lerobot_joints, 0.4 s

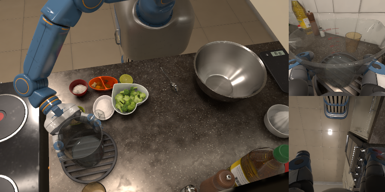R joints -32 34 0 89 -18 69 -49, 447 31 261, 0 0 -100, 0 100 0, 115, tips 0 -72 116, 15 70 117, -15 70 117. L joints 20 55 -22 75 106 -77 46, 380 626 105, -53 78 -34, 83 56 -2, 104, tips 0 70 116, 15 -59 118, -16 -56 119. Torso joints 251. Camera 283 901 752, -16 -50 -85, -97 22 5
{"right_j1.pos": -32.3, "right_j2.pos": 33.6, "right_j3.pos": 0.1, "right_j4.pos": 89.0, "right_j5.pos": -18.1, "right_j6.pos": 69.5, "right_j7.pos": -49.5, "right_grip.pos": 100, "right_thumb_x.pos": 0.0, "right_thumb_y.pos": -71.6, "right_thumb_z.pos": 115.8, "right_index_x.pos": 15.3, "right_index_y.pos": 70.4, "right_index_z.pos": 117.4, "right_middle_x.pos": -15.3, "right_middle_y.pos": 70.4, "right_middle_z.pos": 117.4, "left_j1.pos": 20.0, "left_j2.pos": 55.1, "left_j3.pos": -21.7, "left_j4.pos": 75.2, "left_j5.pos": 106.1, "left_j6.pos": -76.6, "left_j7.pos": 46.4, "left_grip.pos": 91, "left_thumb_x.pos": 0.0, "left_thumb_y.pos": 69.5, "left_thumb_z.pos": 116.5, "left_index_x.pos": 14.6, "left_index_y.pos": -59.0, "left_index_z.pos": 118.5, "left_middle_x.pos": -15.6, "left_middle_y.pos": -56.0, "left_middle_z.pos": 119.0, "t1.pos": 250.7}

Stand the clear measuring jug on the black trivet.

{"right_j1.pos": -32.3, "right_j2.pos": 33.7, "right_j3.pos": 0.1, "right_j4.pos": 88.9, "right_j5.pos": -18.1, "right_j6.pos": 69.5, "right_j7.pos": -49.5, "right_grip.pos": 100, "right_thumb_x.pos": 0.0, "right_thumb_y.pos": -71.6, "right_thumb_z.pos": 115.8, "right_index_x.pos": 15.3, "right_index_y.pos": 70.4, "right_index_z.pos": 117.4, "right_middle_x.pos": -15.3, "right_middle_y.pos": 70.4, "right_middle_z.pos": 117.4, "left_j1.pos": 20.4, "left_j2.pos": 56.2, "left_j3.pos": -21.6, "left_j4.pos": 74.4, "left_j5.pos": 106.1, "left_j6.pos": -76.4, "left_j7.pos": 46.7, "left_grip.pos": 78, "left_thumb_x.pos": 0.0, "left_thumb_y.pos": 52.0, "left_thumb_z.pos": 121.8, "left_index_x.pos": 13.5, "left_index_y.pos": -38.6, "left_index_z.pos": 119.3, "left_middle_x.pos": -11.6, "left_middle_y.pos": -35.0, "left_middle_z.pos": 119.0, "t1.pos": 250.8}
